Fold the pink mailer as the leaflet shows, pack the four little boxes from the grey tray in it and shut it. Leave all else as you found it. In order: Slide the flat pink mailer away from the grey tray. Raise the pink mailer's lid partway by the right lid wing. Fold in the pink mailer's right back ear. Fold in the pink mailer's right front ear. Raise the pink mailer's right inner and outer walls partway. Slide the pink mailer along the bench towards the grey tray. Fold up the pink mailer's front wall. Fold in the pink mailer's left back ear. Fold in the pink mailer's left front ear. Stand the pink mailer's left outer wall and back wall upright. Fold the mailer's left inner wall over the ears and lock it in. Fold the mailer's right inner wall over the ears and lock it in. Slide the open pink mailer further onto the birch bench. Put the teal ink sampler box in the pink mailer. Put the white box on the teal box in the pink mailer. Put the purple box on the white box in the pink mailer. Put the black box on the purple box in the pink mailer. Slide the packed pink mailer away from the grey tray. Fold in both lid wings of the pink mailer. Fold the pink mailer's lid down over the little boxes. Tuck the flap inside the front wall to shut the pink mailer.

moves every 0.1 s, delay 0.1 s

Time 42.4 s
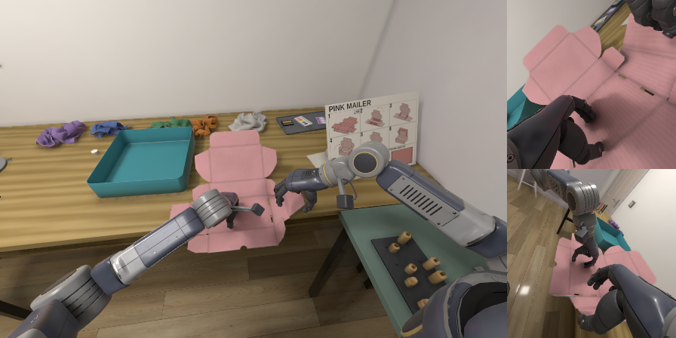C544 R527622341493600502407493536055t515512624i524581626m507581625r490540567l479539560e612588284 L481649349501600500496500400044t515483624i524423625m506424625r490460566l479461559e414615281 E490543

Lt500500501
Li499503500
hold
hold
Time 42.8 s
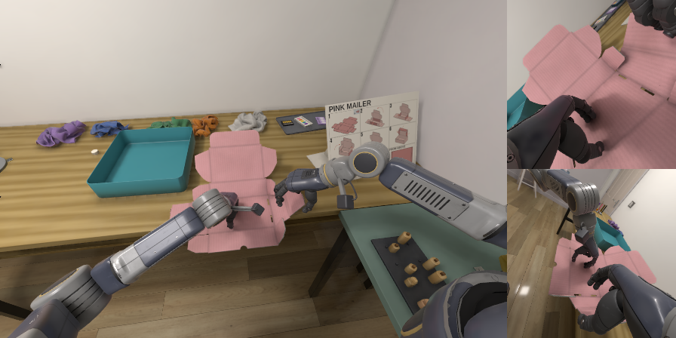C544 R527622341493600503407493536055t515512624i524581626m507581625r490540567l479539560e615579284 L481649349501600500496500400043t515482625i524423625m506424625r490460566l479461559e414615281 E490543

R497502496500506500500t500504500i500497499m500497500 L499514495495500501500
R495504492500513500500t500512500i500488499m500489500e504492494 L499513495494500501500
R494505490501517500500t500512500i500488500m500488500 L498512494494500500500
R494505489501518500500t500511500i500490500m500489500 L498511494493500500500
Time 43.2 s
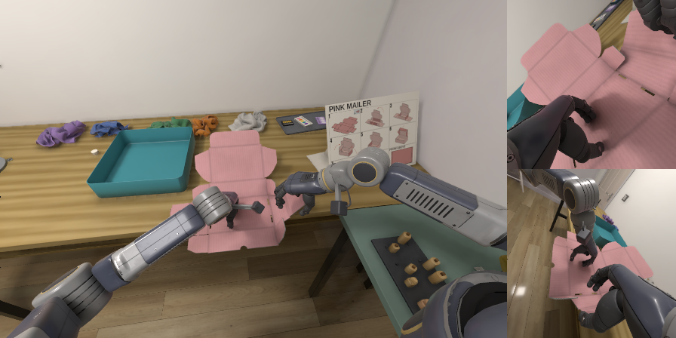C544 R526623339493600504412493548040t515519624i524574625m507574625r490540567l479539560e616577282 L481649349500600497496497400044t515483625i524424625m506424625r490460566l479461559e414614282 E490543

R493505488500518501500t501509498i499496499m500496499r500500499l500500499 L499511495492500500500
R493505488500518501500t500501500i500497500m500498500 L499510495493500500500
R493505489501518501500t500505499i500497500m500497500 L499510495493500500500
R493505489501518501500t501519494i499490498m499490497r500500498l500500498 L499509495
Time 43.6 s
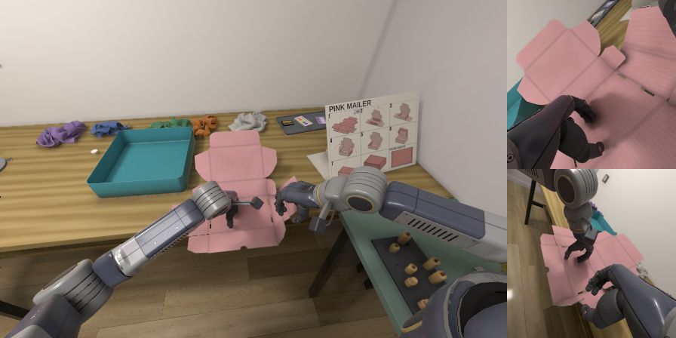C544 R523626334494600506428491569025t516527624i523567625m507567625r490540566l479539559e617577280 L481649349501600492496492400044t515483625i524424625m507424625r490460566l479461559e415613283 E490543

R492506488501518501500t500504499i500498499m500498499r499500500l500499500 L499509494494499501500m500501502
R491507489501519501500t499493502i501503501m500503501r500500501l500500501e488527509
R490508490502518501500i501506502e484528512
R489510490503517500500e481531514 Lt500500499
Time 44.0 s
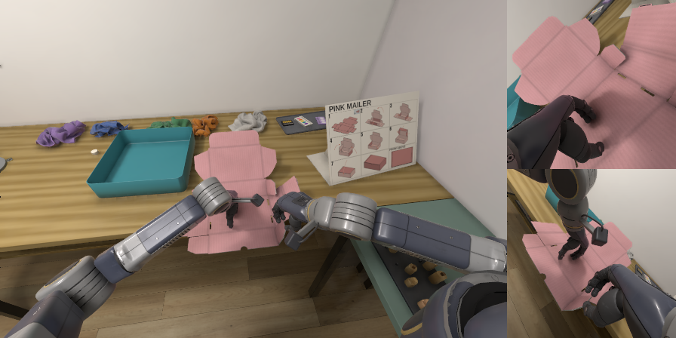C544 R520628330494599509447489584015t515534623i523563624m506564624r490540565l478539559e613588282 L481648348501599489496489401043t515483625i523425625m507425625r490460566l479461559e415612284 E490543

R488512489504516501500
R486513489506515502500 Li499501501m500500502
R483515490509515502500
R480517491511514502500e467534509 Lm500499501
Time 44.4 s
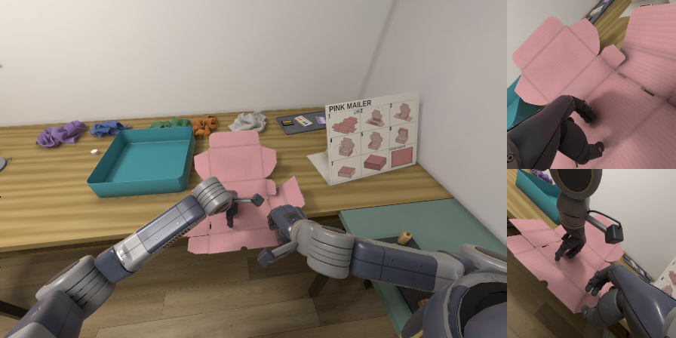C544 R515634325494598518472481594025t515527624i524566626m506566625r490540566l478539560e604602286 L481648348501599489496489401043t515483624i523425626m506425626r490460566l479461559e416612284 E490543

R479520493514512502500e468529507 Li500500499
R479522494516509502500e471524504
R481523496517506503500
R483524499517503502500 L498510496497500500500
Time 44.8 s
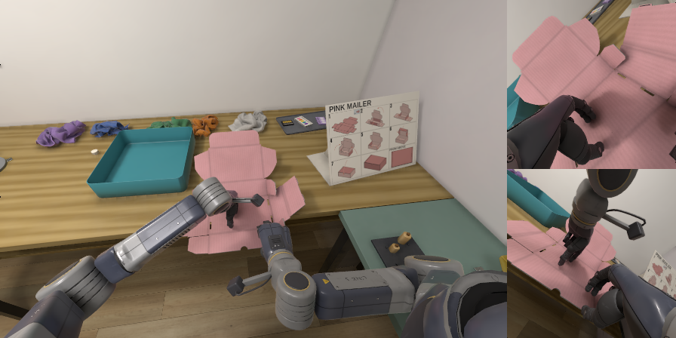C544 R507642323495593536487463592025t515527624i524566626m506566625r490540566l478539560e590616288 L481649348501599489496489401043t515483624i523425625m506424625r490460566l479461559e416612284 E490543

R485523501517500502500 Li500500501
R487519502515499502500 Lm499499502
R492511508509499501500
R496504514504500500500 L499510495i501499500
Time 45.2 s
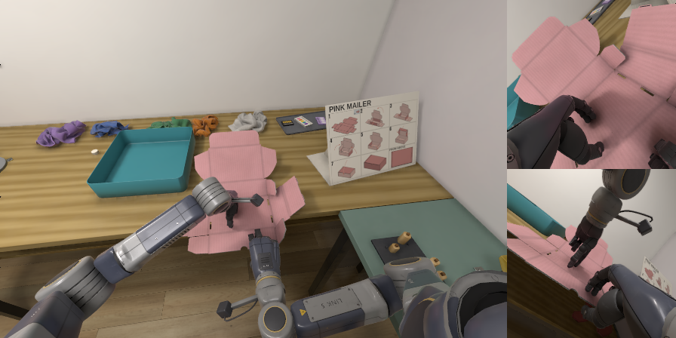C544 R500652324493580559491440580025t515527624i524566626m506566625r490540566l478539560e583620289 L481649349502599489496489401043t515483624i523425626m506424625r490460566l479461559e416612284 E490543

R499500511
hold
hold
Li501498500
R500499500t500505500i500495500m500496500 Lm500498501
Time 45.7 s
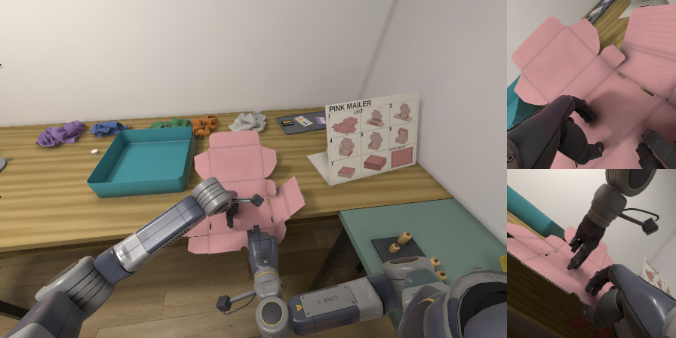C544 R499652328493579561491439578025t515527624i524566626m506566625r490540566l478539560e582620290 L481649348501599489496489401043t515483624i524425625m506424625r490460566l479461559e416612284 E490543

R500494501t500506500i500494500 Lm500498502
R499488503499499500500t500501500m500495500
R499486506t501506498i499498499m500499499 Li500499501
R499487508498500500500t502517495i499495498m500496498r500500497l501500498 Li500499501
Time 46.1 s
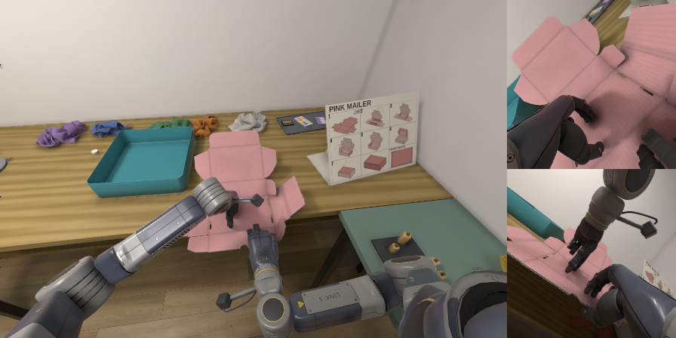C544 R499649329493580560490439579021t514525625i524561626m506562625r490540566l478539560e583620290 L481649348501599489496489401044t515483624i524424625m506423625r490460566l479461559e416612284 E490543

R499488510495500499500t503529490i498491496m500492496l501500497
R498489512493500499500t505538484i498486494m499487494r500500497 Lm500499502
R498492513492500499500t505534483i498488494m499489494r500500497l500500497
R499496512491500499500t504525488i499490496m499493497r500500497
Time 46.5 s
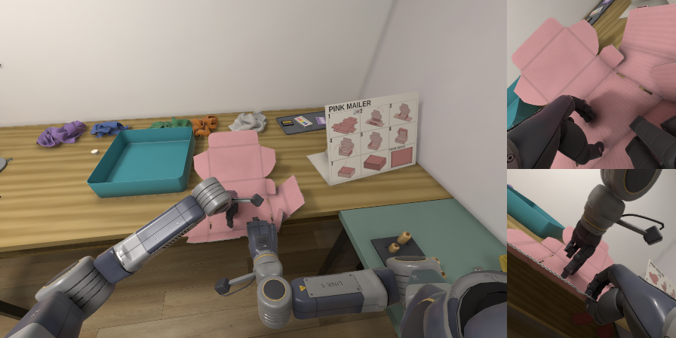C543 R499645333493584553489446584000t514541621i522553622m506554621r490540563l479539557e583619290 L481648349501599489496489401045t515483624i524423626m506423625r490460566l479461559e415612284 E490543

R499500512490500499500t503517493i499493498m500496499r500500497l501501498 Lm500501501
R500502511489500499500t503514494i499494498m500497499r500500497l501501498 Li500501500
R499504510490500499500t503510497i500498500m501500501l500501498
R499505510492500498500t503506499i500501501m500503502r500501497l500500498 Li500503499m500504501
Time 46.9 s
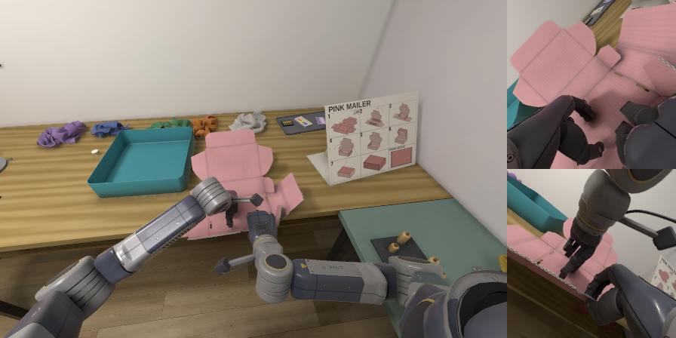C543 R499644336494592540489460591000t514540621i522553622m506554621r491540559l479540554e583620290 L480648349501599490496490401047t515483624i524422626m506421626r490460566l479461559e415612285 E490543

R499505507495500499500t502503500i501503501m500504502l500500498
Rt503501500i501505502m500505502l500501498 Lm501505501
Rt502500500i501505501m500504501r499502499l500501499 Lm501505501
Rt501496502i501505502m501503502r499499506l500499505
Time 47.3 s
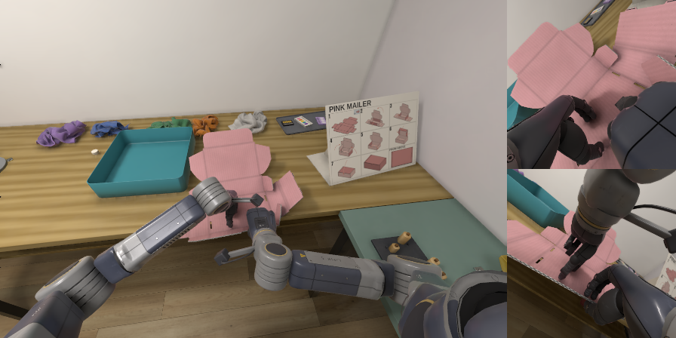C544 R499645337495594534488466593005t514537623i523555624m506558623r491541557l479541552e582620290 L480649349501599489496490401045t515483624i524424625m506422625r490460566l479461559e416612284 E490543

Li500499500m501505501
Rt501499501r500499505
Ri500495500m500495500r500500505l500499504
R500501499499500499500t501503499i500494500 Lm500505502
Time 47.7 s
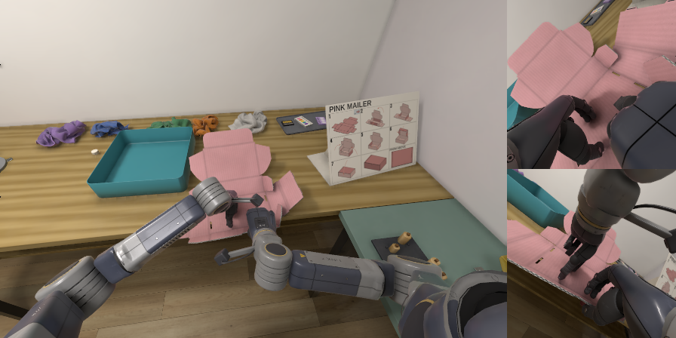C544 R499645337495594534488465593016t514529625i524560626m507561625r490540563l478540557e582620290 L480649349501599489496489401044t515483624i524424625m507423625r490460566l479461559e416612284 E490543

R500500497i500494500m500495500 Li500500501
R500500497499500500500i500494500m500495500
R500500497m500495500
R500499498499500500500t502511497i499495498m499496498r500500499 L500509494
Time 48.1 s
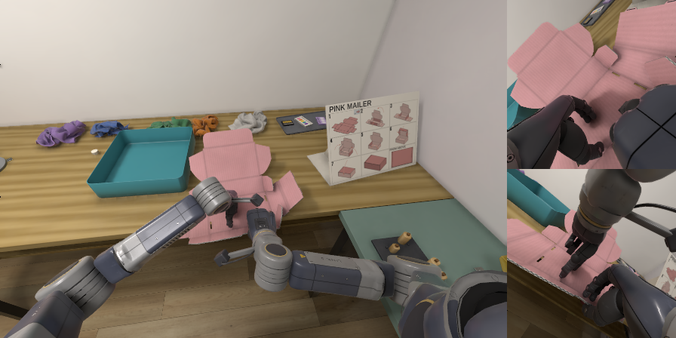C544 R499645336496594533488467594008t514530625i524553626m507554626r490540566l478539559e582620290 L481648349501599489496489401043t515483624i524425626m506424626r490460566l479461559e416612284 E490543

Rt503527490i497489494m499491494r500500497l501501498 L500507494i500499500
Rt506540480i495483490m498484489 L500505495i500498500
R502500499t505537481i494481490m498482488r500500497l501501497 L503504496m500502501
R506501500i494481490m498481488r500500497 L507504498m500500501
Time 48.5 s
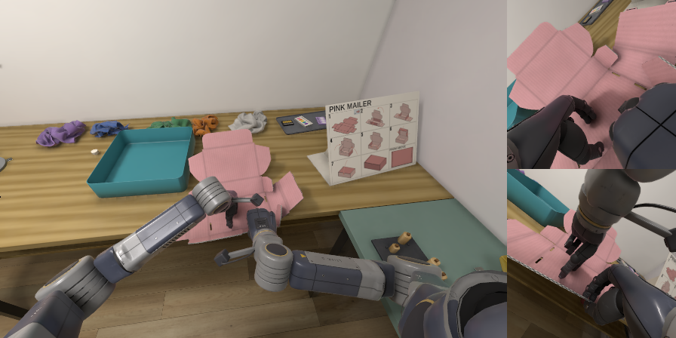C544 R499645336496594533488467594000t515538622i524551625m507553625r490540564l479540557e582620290 L481648348501599488496488401042t515483624i524424626m506427626r490460566l479461559e416612284 E490543

R513501503m498480488r500500497l500500498 L513504501m500499500
R520502506r500500497l500500498e521488497 L520504503m500497500
R527502507m498480487l500500498 L526504505m500496500
R531502508r500501497l500501498 L531504507m500496500
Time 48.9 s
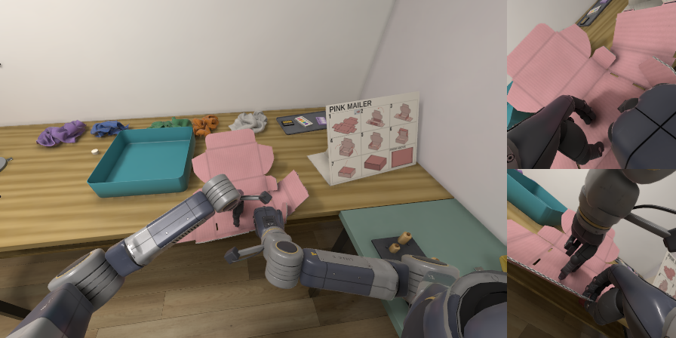C544 R506645338495594533488466593000t514538622i524550625m506553625r490540560l479540555e588617289 L487648350501599487496487401042t515483624i523425625m506427625r490460566l479461559e420611287 E490543

R533502509 L532504508i501498500m501496500e525490517
R532502508499500500500r500501498l500501498 L532504507i501497500m501496500
R530502508 L529503506m501496501
R526502507 L526503505m500496501
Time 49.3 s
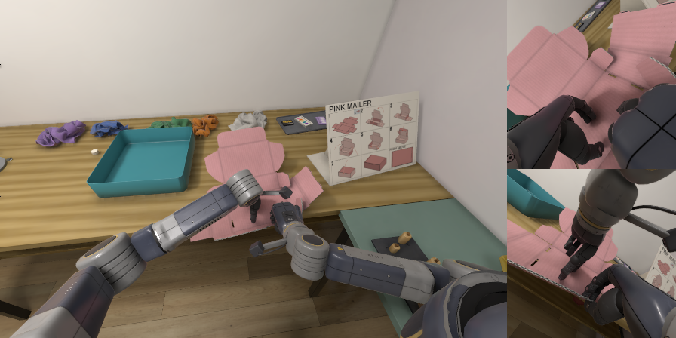C544 R517645341495594534488466593000t514538622i524550625m507553625r490541558l478541553e600609283 L499648353501599487496487401042t515483624i523426625m507425625r490460566l479461559e430607294 E490543

R519502504t506534482r500501499l500501499e514485494 L518503504i501497501
R509502501e507491499 L508503501
Re501497501 Li501497501
Rr500501499 L499504499m500497501
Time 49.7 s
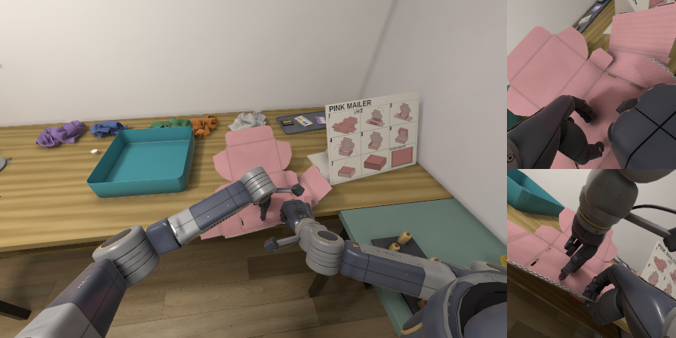C544 R525644343495594534488466593000t514538622i524550624m507553625r490542556l478542551e607603279 L507648355501599487496487401044t515483624i524424625m506424625r490460566l479461559e436605297 E490543

hold
R499502499498500499500 L499505499
R497501497498499499500 L499507499
R495501495499499500500 L499508499
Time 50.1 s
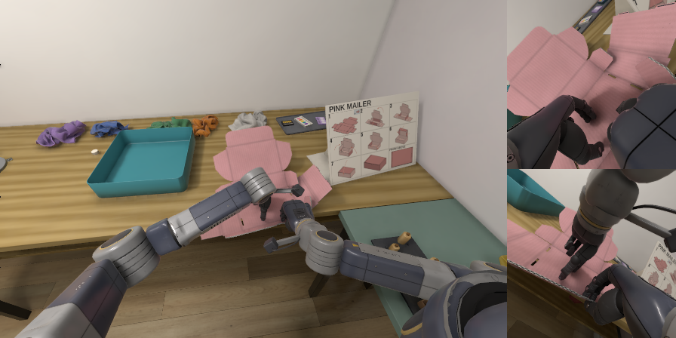C544 R525645343496594533487467593000t514538622i524550625m507553625r490543556l478542551e607603279 L507648355501599487496487401043t515483624i524425625m506424625r490460566l479461559e437605297 E490543

R493500493499499500500 Li502495500
R492500493 L499507498m500496502
R493500495 L499505498i502492501
L497498498m501495502
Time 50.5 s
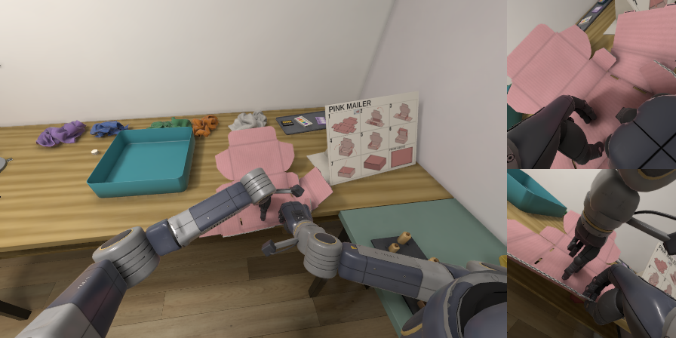C544 R523645342496594533486466593000t514538623i524550625m507552624r490543556l478542551e606604279 L507649355501599487496487401041t515483624i524427625m506426624r490460566l479461559e436605297 E490543

L495488497i501492501m501494502
R498500498499499500500 L489479499499499499500i500498500
L482476500500498497500i499503499m500502499e484494501
R499500500497500499500 L471479502500497493500i499505500
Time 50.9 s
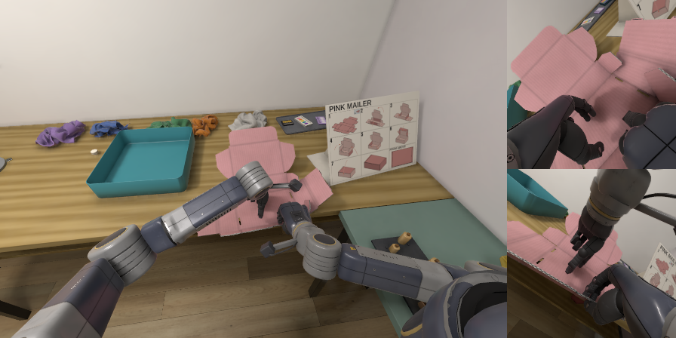C544 R522644340495594533486467593000t515538623i524550625m507552624r490543556l478542551e605605279 L503642354502599486497486401048t515483624i525419626m507420627r490460566l479461559e435604296 E490543

R499499501494500499500 L459480504500495489500m500503499
R499499503491500499500 L452482505500493486500
R498498505488500498500 L450485506500493484500
R498498506486499497500 L453490506500493483500e469515472
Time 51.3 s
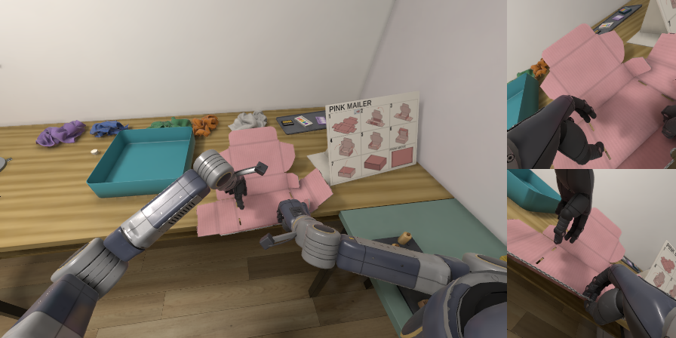C544 R522644341496597524486476596000t515538623i524550625m507552624r490543556l478542551e605603282 L487634356521597487503487401044t515483624i524424626m507423625r490460566l479461559e421607291 E490543

R498498507484499497500 L457494507500493483500
R499498506485500498500 L462499513500493484500
R499498504489500499500 L469505525500493484500
R499499501494500499500 L475510534500493484500
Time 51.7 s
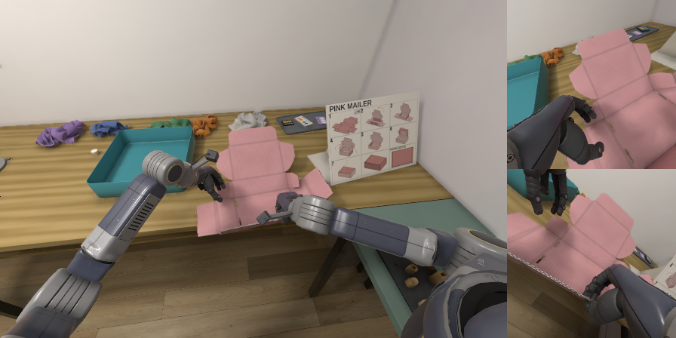C544 R522643344500600504485496599000t515538623i524550625m507552624r490543556l478542551e602599292 L470632362546588491510485402044t515483624i524424626m507423625r490460566l479461559e411613279 E490543

L479513538500493485500
L485510530500495489500
L494504514501497495500
R500500499
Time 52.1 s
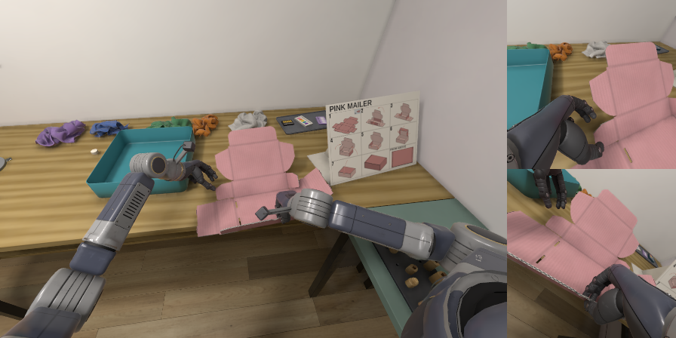C544 R522643344500600501485499599000t515538623i524550625m507552624r490543556l478542551e601597294 L462636376563578495515482403044t515483624i524424626m507423625r490460566l479461559e412614280 E490543

hold
L500500499
L502510494500498500500t500505501i500494500m500495500e499504494
L506528485500494500500
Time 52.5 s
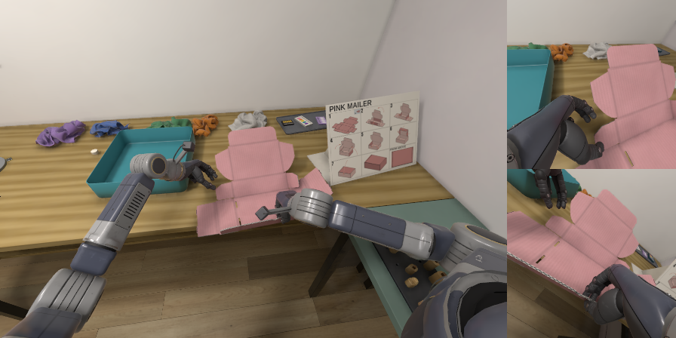C544 R522643344500600501485499599000t515538623i524550625m507552624r490543556l478542551e601597294 L463637376563578497516483403045t515483624i524424626m507423625r490460566l479461559e413614280 E490543

L511532482500493500500t500504500
Rt504533483m498481487 L515520485
L511505488
L505496488
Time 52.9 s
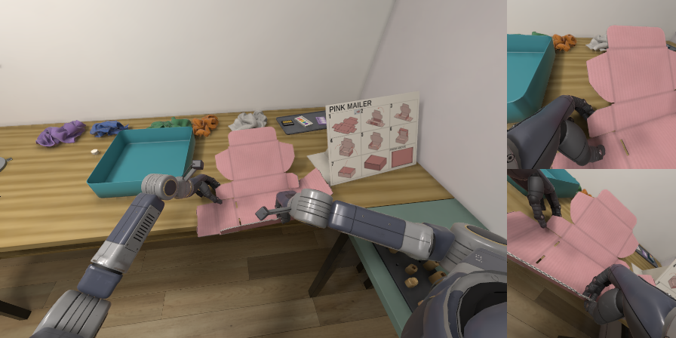C544 R522643344500600501485499599000t514538623i524550625m506552624r490543556l478542551e601598294 L468647370563578501523483404054t515488624i524418626m507419625r490460566l479461559e415621272 E490543

L503488487
L508482484
L516481484500500500500i499501500
L523484488
